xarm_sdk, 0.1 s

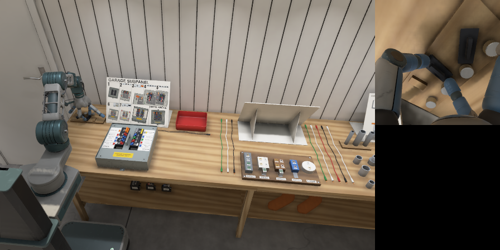R 684 89 837, -1 -5 -100, 99 -15 0, 40, tips 0 -30 158, 124 0 138, 0 29 157, -124 0 138. Base. Camera -635 -696 1939, 76 6 -65, 9 -100 1
arm.set_servo_cartesian([684.0, 89.3, 836.6, 179.9, 3.1, 81.4])
arm.set_gripper_position(213)
arm.move_thumb(0.0, -29.8, 157.7)
arm.move_index(124.1, 0.0, 138.0)
arm.move_middle(0.0, 29.4, 157.3)
arm.move_ring(-124.0, 0.0, 138.2)
base.move(0.0, 0.0, 0.0)

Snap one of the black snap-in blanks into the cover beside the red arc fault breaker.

arm.set_servo_cartesian([684.0, 89.1, 833.2, 179.8, 3.1, 81.4])
arm.move_thumb(0.0, -30.0, 157.8)
arm.move_index(123.9, 0.0, 137.2)
arm.move_middle(0.0, 29.8, 157.4)
arm.move_ring(-123.8, 0.0, 137.4)
